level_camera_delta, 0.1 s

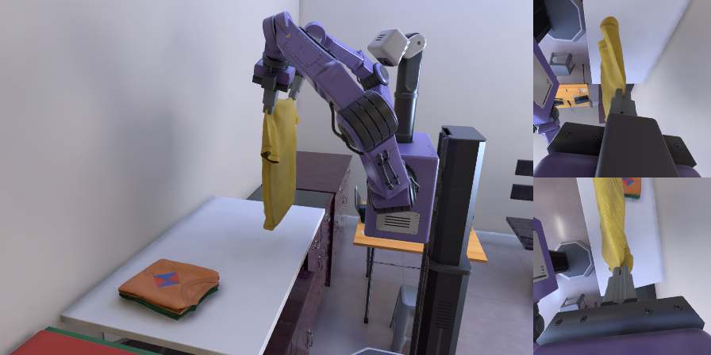R 88 136 1333, -33 91 -25, -92 -25 29, 2. L 7 142 1068, -12 90 42, -93 -25 28, 3. Base. Camera 610, 0 30 95, 100 0 0

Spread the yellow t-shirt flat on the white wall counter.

R501501501500499501498 L500495500498500501501
